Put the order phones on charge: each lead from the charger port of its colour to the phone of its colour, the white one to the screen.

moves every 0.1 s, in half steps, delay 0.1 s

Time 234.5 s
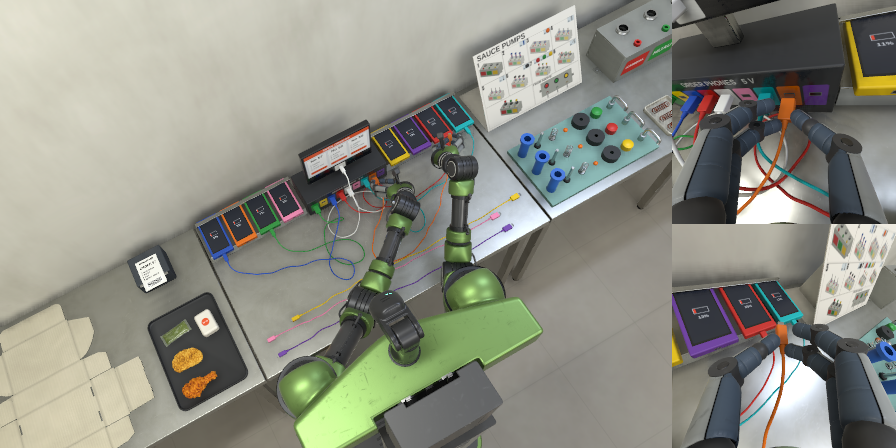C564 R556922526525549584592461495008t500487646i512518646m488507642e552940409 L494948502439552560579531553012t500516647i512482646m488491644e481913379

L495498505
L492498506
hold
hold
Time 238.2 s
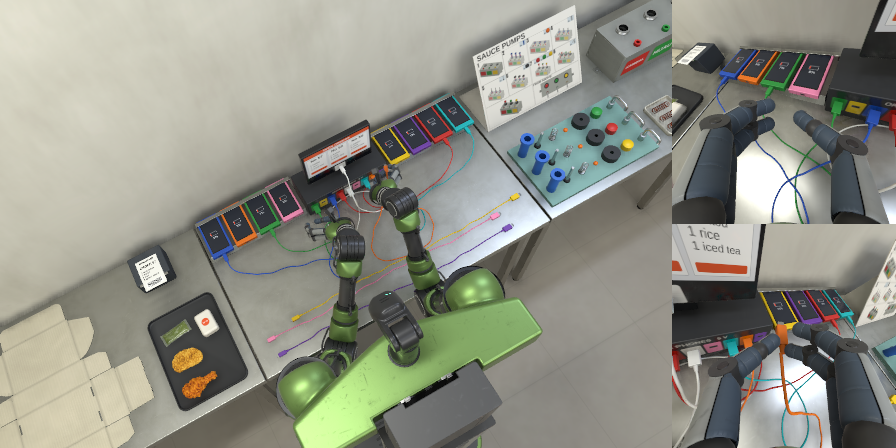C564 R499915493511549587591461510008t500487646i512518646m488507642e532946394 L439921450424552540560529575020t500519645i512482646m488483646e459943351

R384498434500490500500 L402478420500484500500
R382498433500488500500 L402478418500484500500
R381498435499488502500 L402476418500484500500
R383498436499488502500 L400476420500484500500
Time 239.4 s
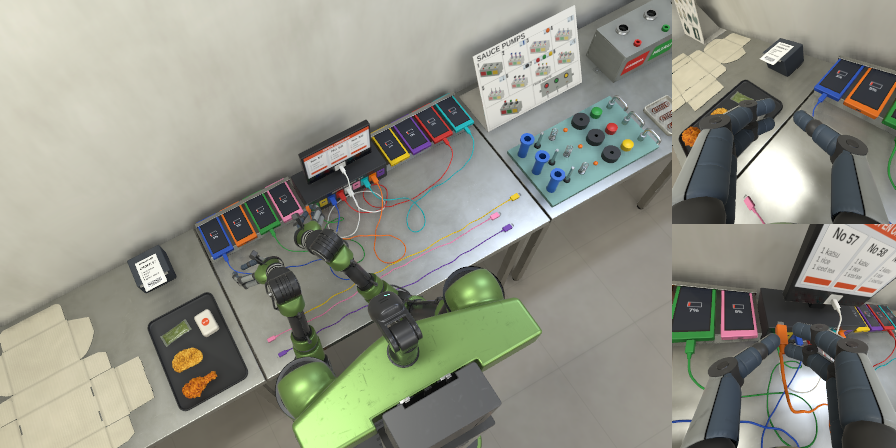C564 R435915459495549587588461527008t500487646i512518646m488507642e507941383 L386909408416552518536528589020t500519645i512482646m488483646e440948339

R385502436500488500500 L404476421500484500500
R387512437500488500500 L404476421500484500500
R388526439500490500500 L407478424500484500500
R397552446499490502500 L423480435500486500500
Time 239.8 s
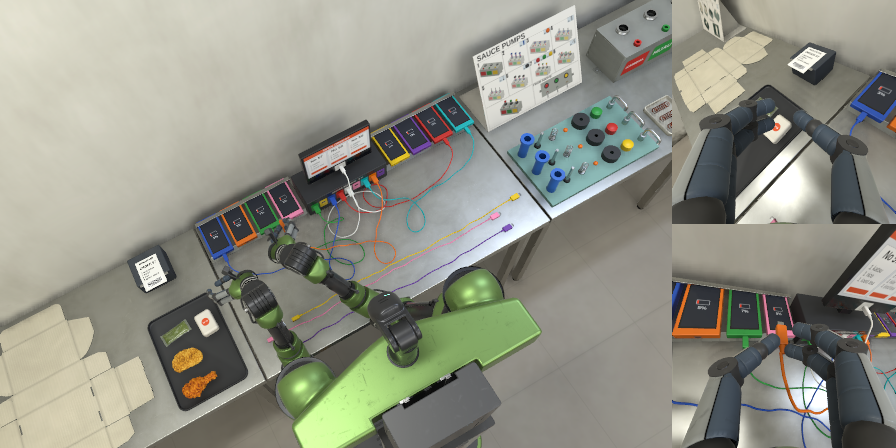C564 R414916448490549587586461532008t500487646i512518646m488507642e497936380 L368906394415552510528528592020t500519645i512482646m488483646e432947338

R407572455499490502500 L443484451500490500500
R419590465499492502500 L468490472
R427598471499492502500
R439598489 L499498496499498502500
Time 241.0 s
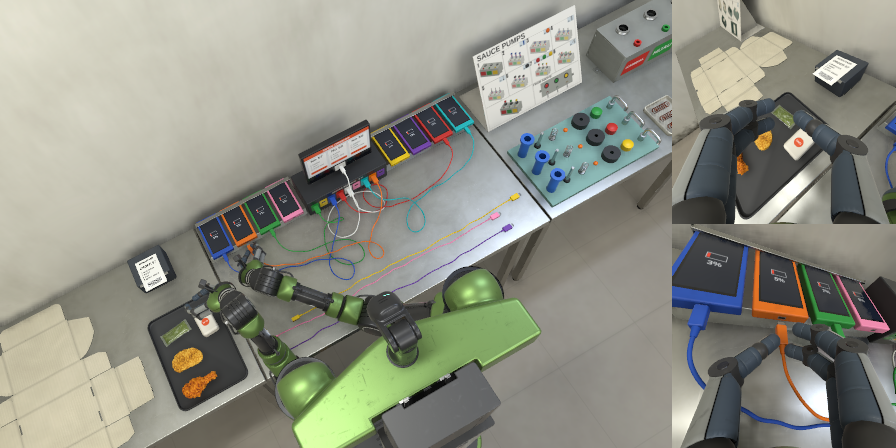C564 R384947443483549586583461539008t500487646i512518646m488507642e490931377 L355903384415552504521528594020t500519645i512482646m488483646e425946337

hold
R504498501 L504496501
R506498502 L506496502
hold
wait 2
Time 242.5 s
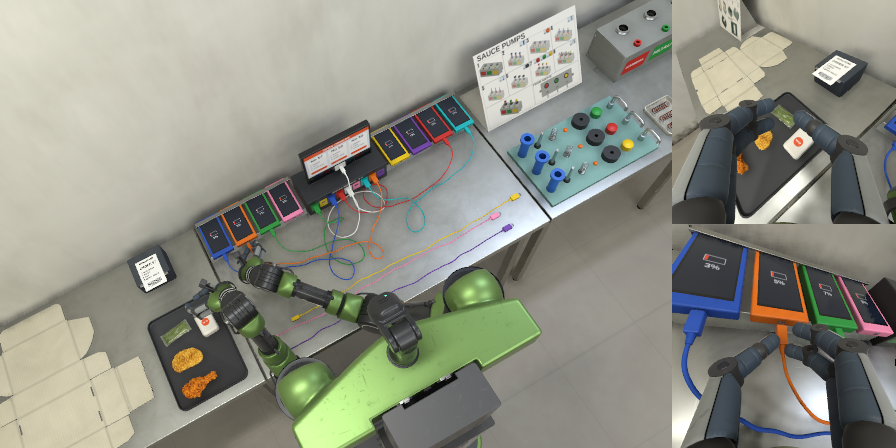C564 R384947445482550585583462541008t500487646i512518646m488507642e489930379 L356903385415552504521528594020t500519645i512482646m488483646e425945337

R501498511
hold
hold
hold
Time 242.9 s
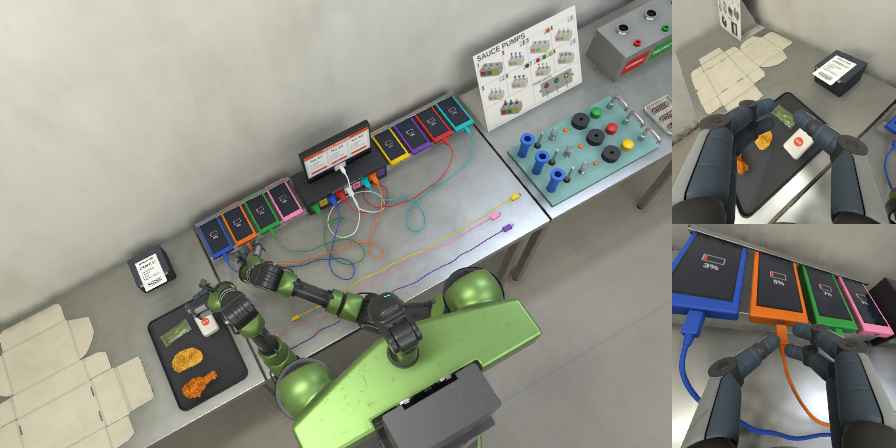C564 R384947446482550584583462541008t500487646i512518646m488507642e489930379 L356903384415552504521528594020t500519645i512482646m488483646e425945337

R499500512
R498500516
R496500520
R496498522
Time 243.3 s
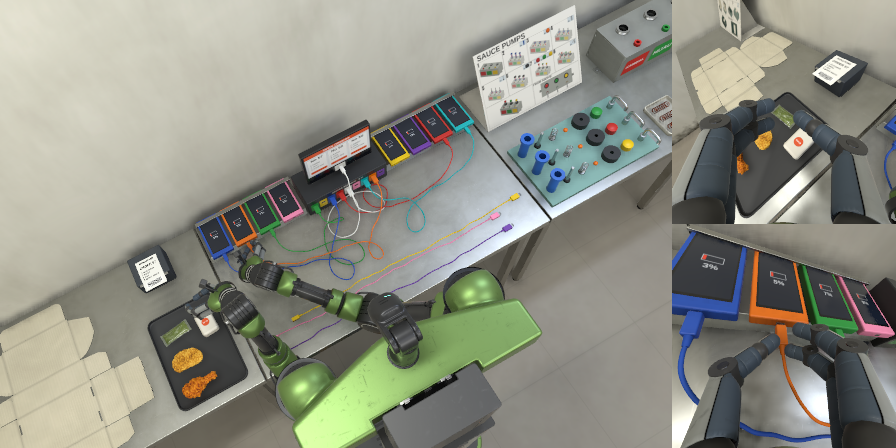C564 R384947446482551584583462541008t500487646i512518646m488507642e489930379 L356903384415552504521528594020t500519645i512482646m488483646e425945337

hold
R498500516
hold
hold
R500500506t500510496m500480488
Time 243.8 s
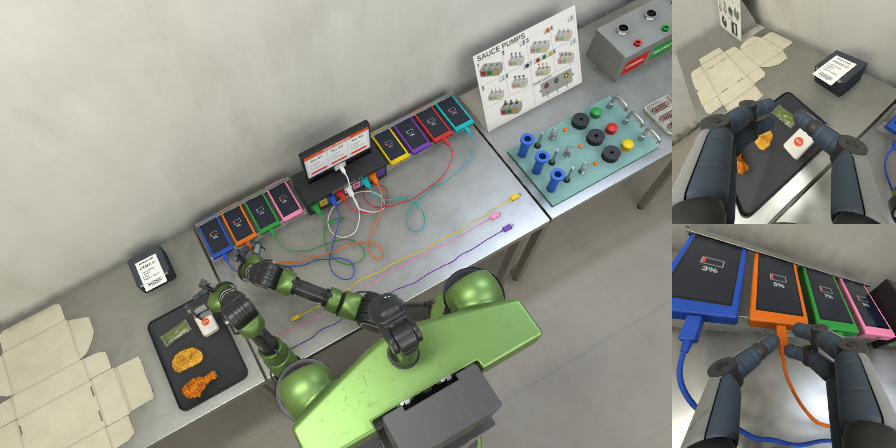C564 R383947447482551584583462541008t500486646i512518646m488507642e488929380 L356903384415552504521528594020t500519645i512482646m488483646e425945337

R502500499t500504499m500493497
Rt500499500i500501500m500501500
R505496497t500498500i500503500m500502500
R509480490t500497500m500503500
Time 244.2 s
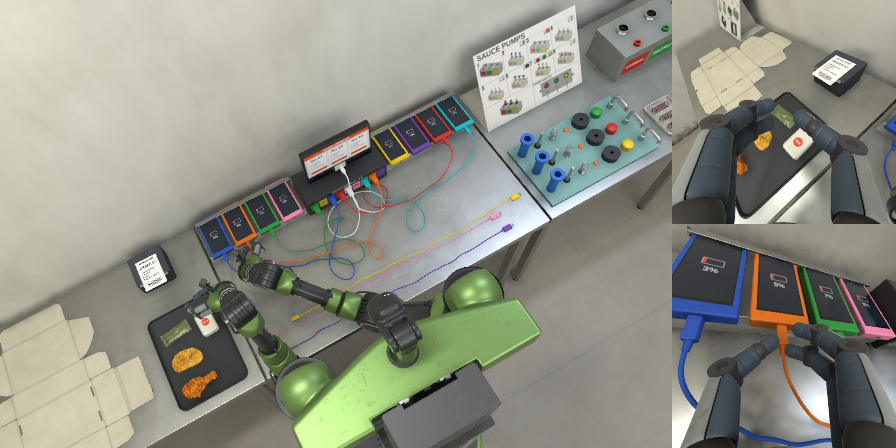C564 R383947447482550584583462541010t500486646i512518646m488507642e488929380 L356903385415552504521528594020t500519645i512482646m488483646e425945337

R520458481500502500500i500501500
R548440478500508500500t500499500i500498500m500501500
R578434482500512500500t500497500m500502502
R601438489501518502500m500505503
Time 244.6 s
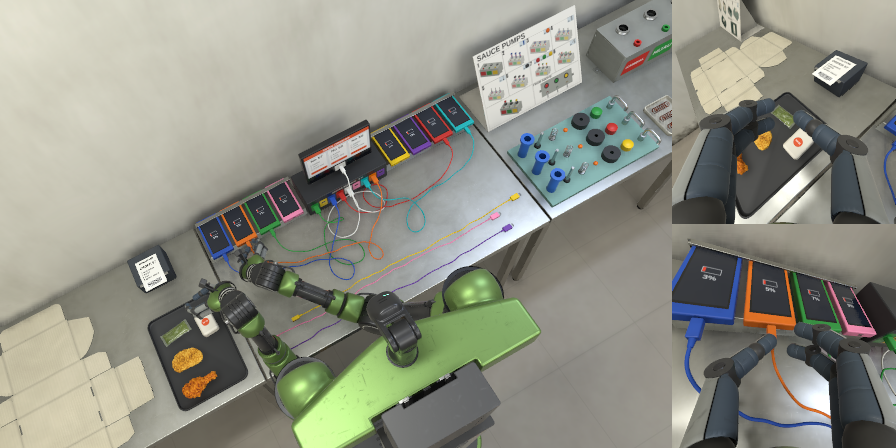C564 R388940444484550585584462539014t500483646i512519646m488510642e490931378 L356903385415552504521528594020t500519645i512482646m488483646e425945337

R616446495501522502500m500506503
R624458504501524502500m500506503
R628472511502526501500
R628486517502526501500
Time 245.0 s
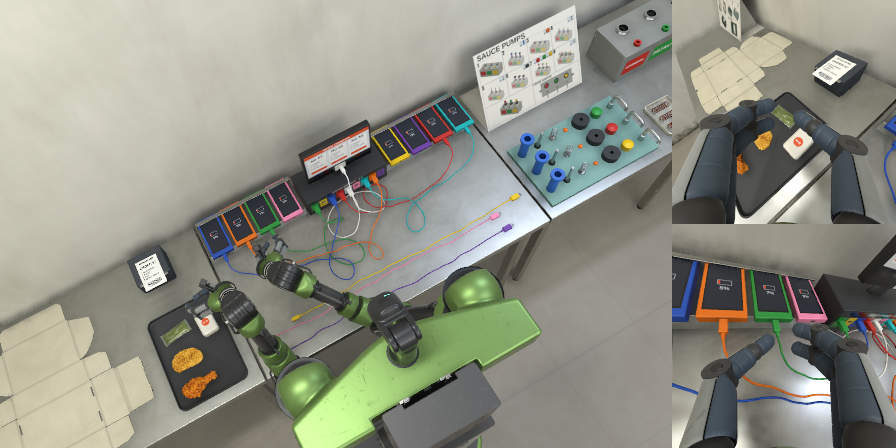C564 R408931444493550586589463528019t500481646i512518646m488516646e498937376 L356903385415552504521528594020t500519645i512482646m488483646e425946337

R629494522500528500500 L506498502
R630498524500528500500m500501500 L517502519500494500500
R630498524501528502500 L536506541500486500500
R630500524501528502500 L556512568500476500500
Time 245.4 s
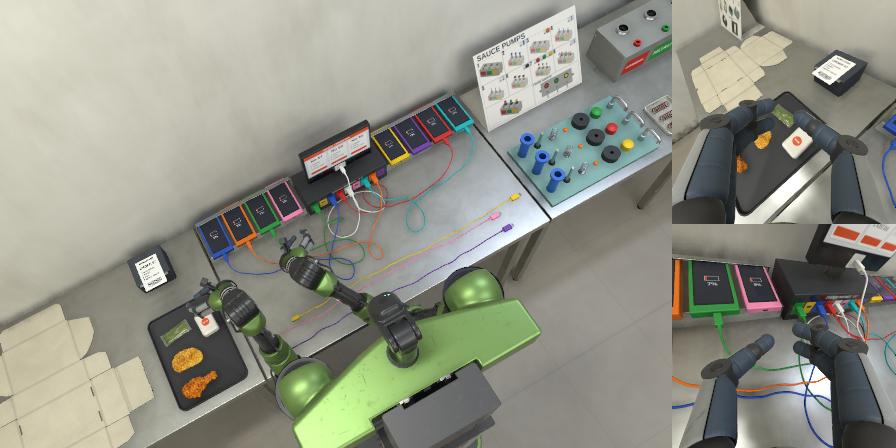C564 R431930447507550586592464514020t500481646i512518646m488517646e509943375 L357903386415552502519528594020t500519645i512482646m488483646e426945337

R630500524501528502500 L572514583498468499500
R630500524502528501500 L586522587498464499500
R628498524502526501500 L594528580498464501500
R629498522500526500500 L600542557498466501500
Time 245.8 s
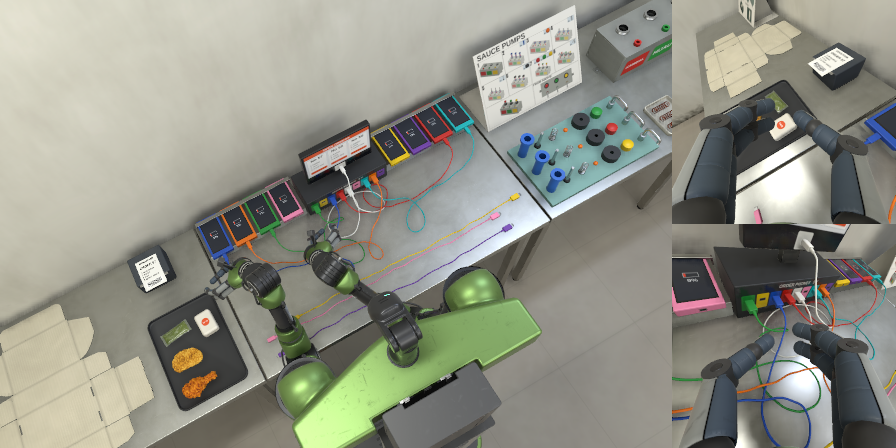C564 R454930451520549585594465498020t500481646i512518646m488518646e520948373 L369907400416553485501529596020t500519645i512482646m488483646e433944346

R627498521500526500500 L603550531499468502500
R627500521502528501500 L604560500500472500500
R626498523501528502500 L600566478500476500500
R626498523501526502500 L598572463498478499500
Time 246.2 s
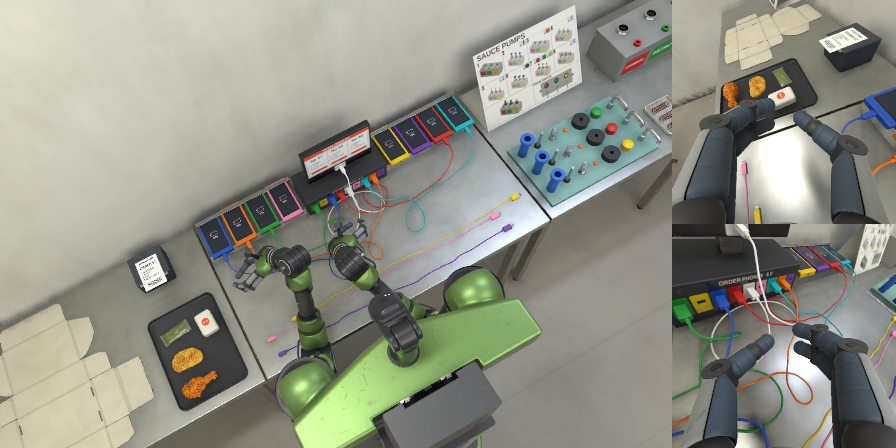C564 R477930455533549581593466483020t500481646i512518646m488518646e530951371 L388916405420552469483530594020t500519645i512482646m488483646e443944348

R626498523501526502500 L595572458498478499500
R626500523502526501500 L593572458498480499500
R626500523500526500500 L593572458500480500500
R626498523500526500500 L593572458500480500500
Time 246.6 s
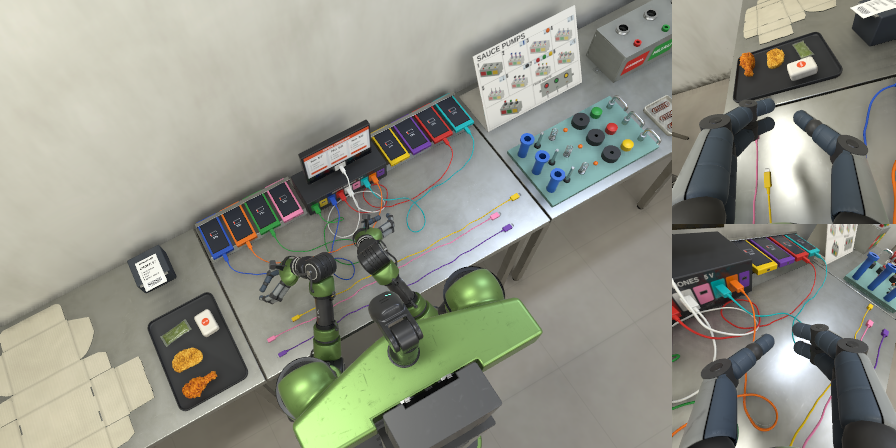C564 R499930460544549575589468469020t500481646i512518646m488518646e538953368 L405929398425551459471530591020t500519645i512482646m488483646e450948339

R626498523502528501500 L591572459501478498500
R626498523502528501500 L585578472499476498500
R626500523502526501500 L575584486498472499500
R626498523501526502500 L556576499498474499500
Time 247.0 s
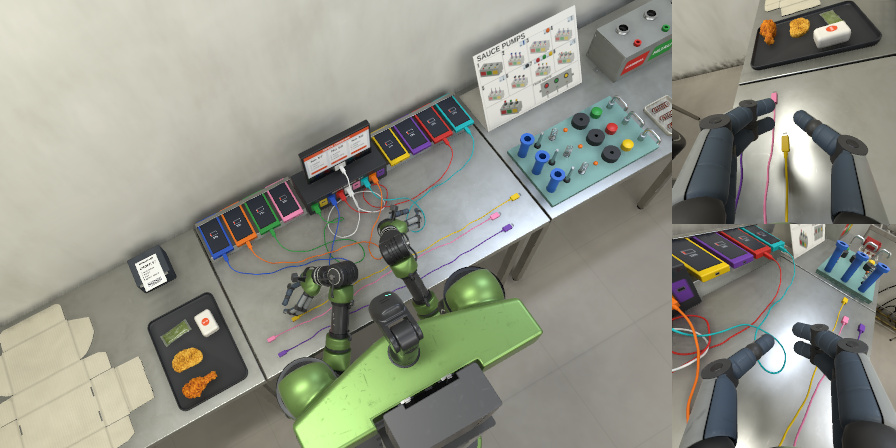C564 R522930464555550567583468455020t500481646i512518646m488518646e544953365 L420942391431552449459531586020t500519645i512482646m488483646e454951331

R625500523501526502500 L538560506498478499500
R625498521502526501500 L521534506501488498500
R625498521500526500500 L510516503
R626498523502526501500
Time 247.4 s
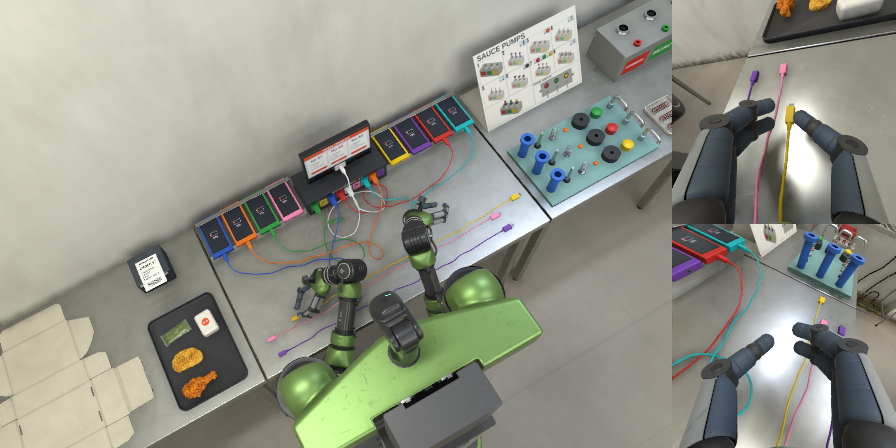C564 R545931468564550558576469442020t500481646i512518646m488518646e546953364 L427952392438551441449531580020t500519645i512482646m488483646e455950332

R626498523502526501500
R626500523502526501500
R626500523499526502500
R623510528501526502500
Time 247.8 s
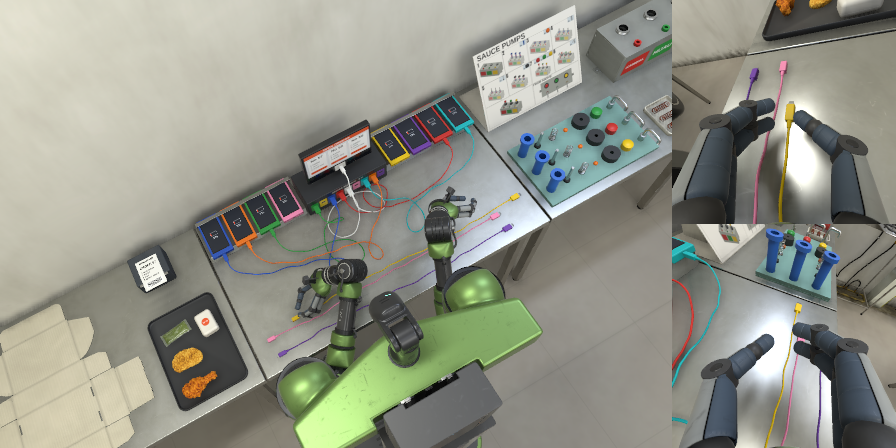C564 R568931472572551547566470431020t500481646i512518646m488518646e547953367 L427953392438551441450531580020t500519645i512482646m488483646e455950332

R618522531502526501500
R610544537502524501500
R601560541502524501500
R589576544501526502500
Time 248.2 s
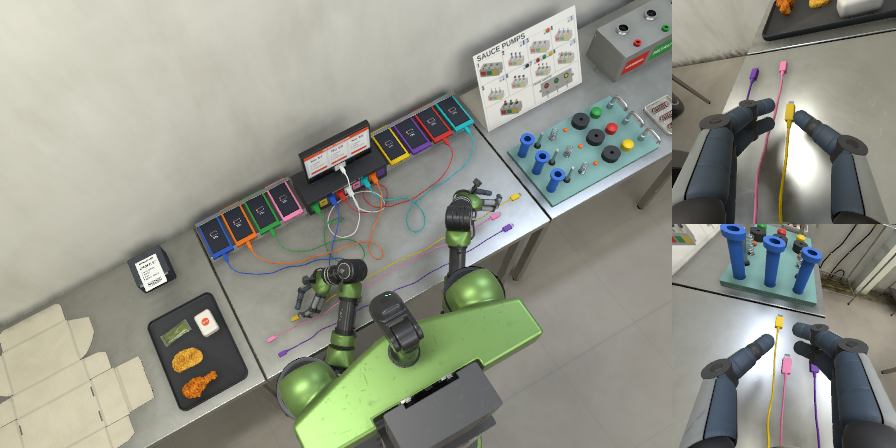C564 R589936478578551536555471421020t500481646i512518646m488518646e549952373 L427953392438551441450531581020t500519645i512482646m488483646e455950332

R578582541501526502500
R559576533500524500500
R541560524500520500500
R520536512
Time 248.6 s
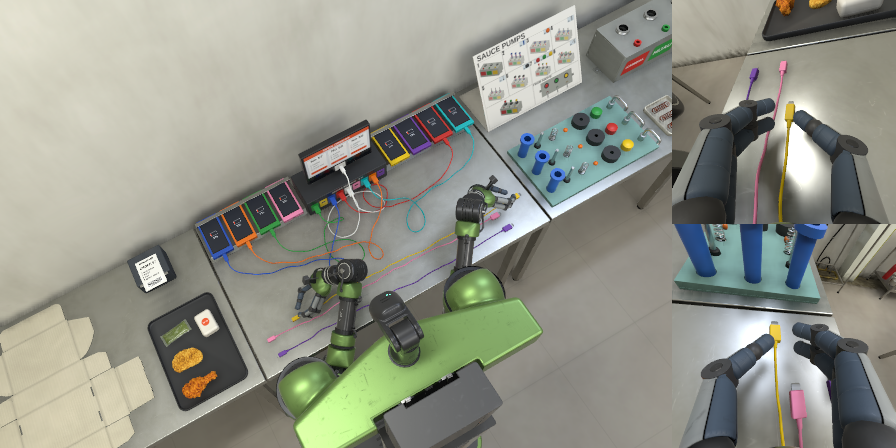C564 R603950484582552523542472414020t500481646i512518646m488518646e551952378 L427953392438551441450531581020t500519645i512482646m488483646e455950332

R507516504
hold
R499498498502500501500
R499498498
hold
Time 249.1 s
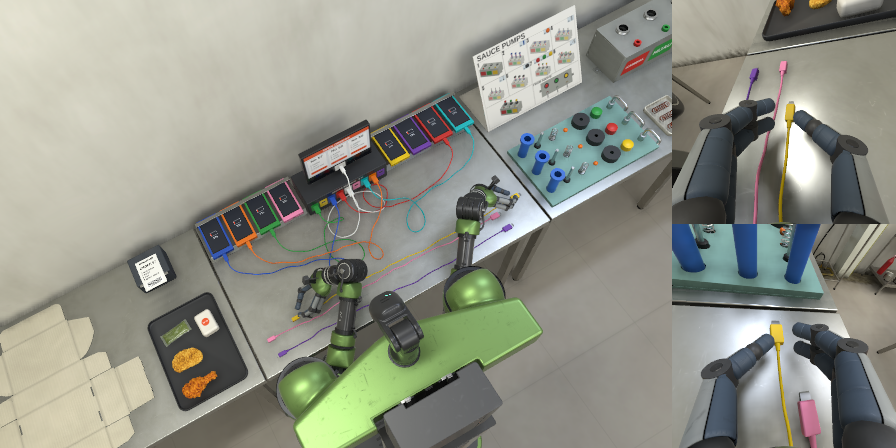C564 R605953486583552520539472412020t500481646i512518646m488518646e552951380 L427953392438551441450531581020t500519645i512482646m488483646e455950332

hold
hold
R497498497 L497500497
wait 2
R499496498
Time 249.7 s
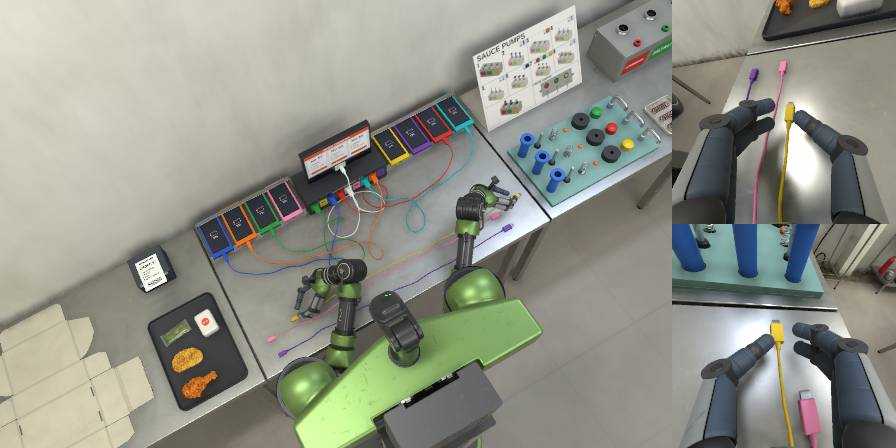C564 R604953486583552520539473412020t500481646i512518646m488518646e551951379 L427953392438551441450531581020t500519645i512482646m488483646e455950332

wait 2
R509508505500498500500 L493512490500498500500
R518518511500496500500 L486524484
R518526511 L486532484
R509528505 L493530490
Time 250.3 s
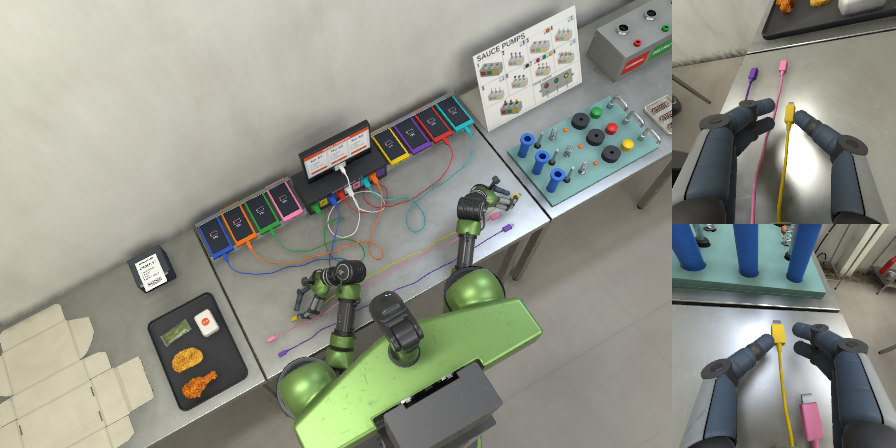C564 R606955487583552521540473412020t500481646i512518646m488518646e552951380 L426955391438551441449532580020t500519645i512482646m488483646e454951330

L497520495
R501510498
hold
hold
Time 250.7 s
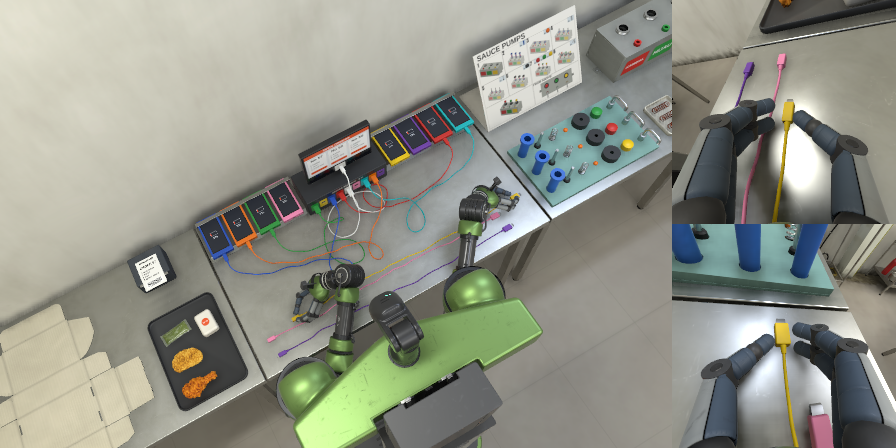C564 R607958488583552522540473413020t500481646i512518646m488518646e552951379 L425958390438551440449531580019t500519645i512482646m488483646e454951328

Lm500509500
Rt500499499 Lt500497500m500526487
Lt500480495m500524487
hold
